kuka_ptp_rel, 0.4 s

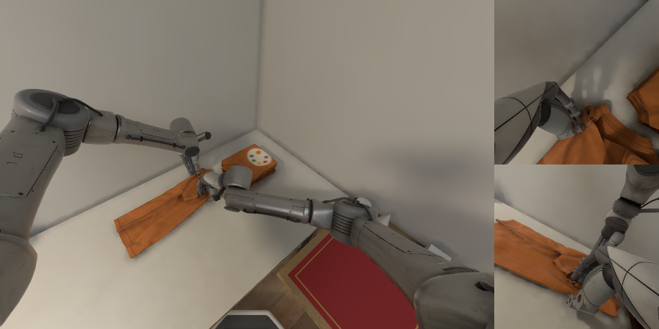R joints 46 16 -70 89 29 -42 44, 581 171 20, -6 28 -96, 70 70 16, 28, tips 15 28 134, 25 72 135, 7 72 135, -11 72 131. L joints 82 43 -111 81 83 -51 91, 703 225 32, -39 -21 -90, -77 -46 44, 0, tips 17 -42 135, 25 -58 137, 6 -57 136, -11 -51 132. Torso joints 752. Base. Head 0 46. Camera 137 1 671, 69 0 -72, 0 -100 0

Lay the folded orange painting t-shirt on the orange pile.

R: PTP_REL {A1 0.36, A2 -0.39, A3 0.00, A4 -0.91, A5 0.42, A6 0.37, A7 -0.30}
R: GRIP(15.8)
R: SET_thumb({thumb_x 0.6, thumb_y 2.8, thumb_z 0.0})
R: SET_index({index_x 0.0, index_y -6.1, index_z 0.1})
R: SET_middle({middle_x 0.1, middle_y -5.4, middle_z -0.1})
R: SET_ring({ring_x 0.0, ring_y -5.9, ring_z 0.0})
